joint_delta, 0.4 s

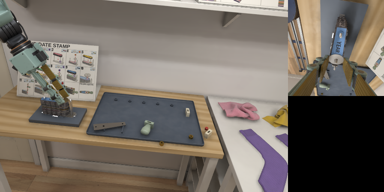R joints -15 33 113 -42 51 137, 698 -8 118, 0 -53 -85, 100 0 0, 45. Torso joints 23. Base. Camera -104 -395 644, 86 1 -52, 6 -100 8

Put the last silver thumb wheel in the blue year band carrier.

R500501500499500501511 B500500500
